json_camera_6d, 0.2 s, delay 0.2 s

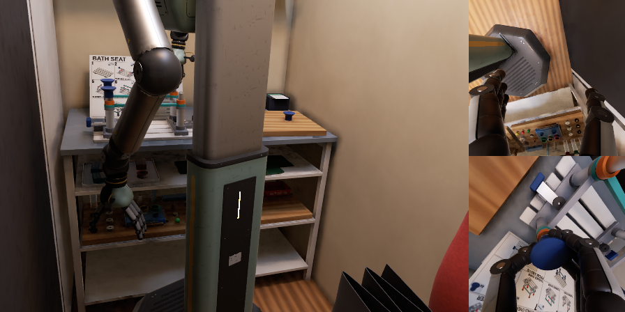R -257 -311 1668, -14 96 22, -44 14 -89, 27, tips 0 -21 144, 23 12 144, 0 24 147, -23 13 145. L -348 217 1156, -8 94 34, -100 -9 2, 126, tips 0 76 145, 23 -74 147, 0 -74 147, -23 -74 147. Base. Camera 1301, 6 -93 -35
{"right": {"position": [-0.257, -0.311, 1.668], "rotation": [0.888, 0.221, -0.404, -0.439, 0.144, -0.887], "gripper": 0.027, "thumb": [0.000, -0.021, 0.144], "index": [0.023, 0.012, 0.144], "middle": [0.000, 0.024, 0.147], "ring": [-0.023, 0.013, 0.145]}, "left": {"position": [-0.348, 0.217, 1.156], "rotation": [-0.044, 0.333, -0.942, -0.996, -0.089, 0.015], "gripper": 0.126, "thumb": [0.000, 0.076, 0.145], "index": [0.023, -0.074, 0.147], "middle": [0.000, -0.074, 0.147], "ring": [-0.023, -0.074, 0.147]}, "base": [0.000, 0.000, 0.000]}

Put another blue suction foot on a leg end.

{"right": {"position": [-0.255, -0.310, 1.669], "rotation": [0.887, 0.220, -0.406, -0.441, 0.143, -0.886], "gripper": 0.012, "thumb": [0.000, -0.010, 0.141], "index": [0.023, 0.010, 0.144], "middle": [0.000, 0.008, 0.143], "ring": [-0.023, 0.009, 0.144]}, "left": {"position": [-0.348, 0.217, 1.156], "rotation": [-0.044, 0.333, -0.942, -0.996, -0.091, 0.015], "gripper": 0.126, "thumb": [0.000, 0.076, 0.145], "index": [0.023, -0.074, 0.147], "middle": [0.000, -0.074, 0.147], "ring": [-0.023, -0.074, 0.147]}, "base": [0.000, 0.000, 0.000]}
